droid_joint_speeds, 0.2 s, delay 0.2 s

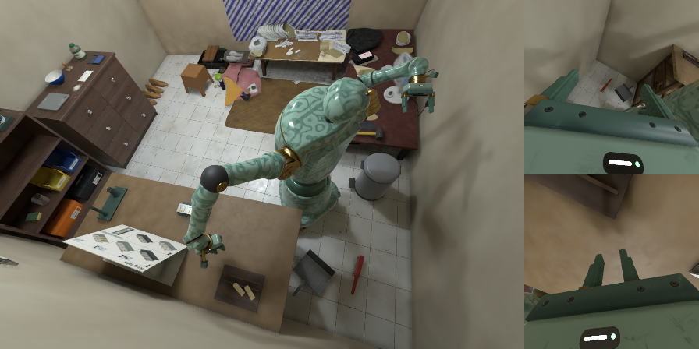R joints 16 131 -86 95 -12 49 -84, 145 -667 73, 11 10 -99, -27 -95 -13, 29. L joints -41 33 90 125 -83 106 -75, 249 450 221, 69 -58 -44, -59 -80 14, 110. Torso joints 230. Base. Camera 513 -500 1141, -45 18 -87, 59 79 -14

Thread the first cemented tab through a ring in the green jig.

[-0.36, -0.31, 0.78, -0.60, -0.41, 0.47, -0.08, 0.74, 0.00, 0.00, 0.00, 0.00, 0.00, 0.00, 0.00, 0.00, 0.000, 0.000, 0.000, 0.00]
